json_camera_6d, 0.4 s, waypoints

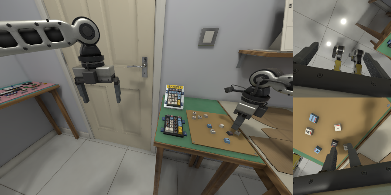R 389 119 421, -1 88 48, 82 -27 50, 26. L -165 7 365, 0 88 48, 100 0 0, 110. Base. Camera 354, 0 -88 -48
{"right": {"position": [0.389, 0.119, 0.421], "rotation": [-0.569, -0.400, 0.719, 0.823, -0.270, 0.500], "gripper": 0.026}, "left": {"position": [-0.165, 0.007, 0.365], "rotation": [-0.003, -0.482, 0.876, 1.000, -0.003, 0.002], "gripper": 0.110}, "base": [0.000, 0.000, 0.000]}

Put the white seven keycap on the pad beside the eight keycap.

{"right": {"position": [0.405, 0.131, 0.422], "rotation": [-0.532, -0.407, 0.742, 0.847, -0.259, 0.465], "gripper": 0.026}, "left": {"position": [-0.165, 0.007, 0.365], "rotation": [-0.003, -0.482, 0.876, 1.000, -0.003, 0.002], "gripper": 0.110}, "base": [0.000, 0.000, 0.000]}
